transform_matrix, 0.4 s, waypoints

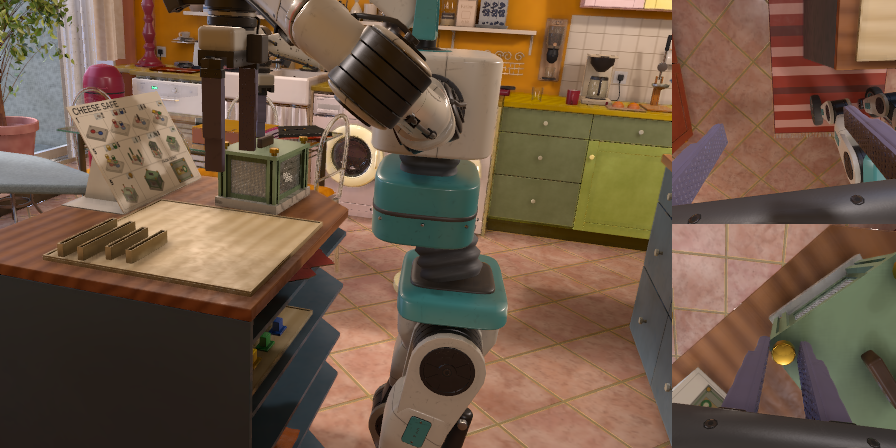R 533 -522 1031, 0 0 -100, -58 82 0, 31. L 310 370 1170, 0 0 -100, 0 -100 0, 128. Base. Camera 38 1182 1356, 14 -94 -32, -98 -16 5
right matrix: -0.815 -0.579 0.003 0.533 -0.579 0.815 -0.003 -0.522 0.000 -0.004 -1.000 1.031; gripper: 0.031
left matrix: 1.000 0.001 0.001 0.310 0.001 -1.000 0.000 0.370 0.001 0.000 -1.000 1.170; gripper: 0.128
base: 0.000 0.000 0.000

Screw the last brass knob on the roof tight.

right matrix: -0.086 -0.996 0.003 0.532 -0.996 0.086 0.001 -0.523 -0.001 -0.003 -1.000 1.032
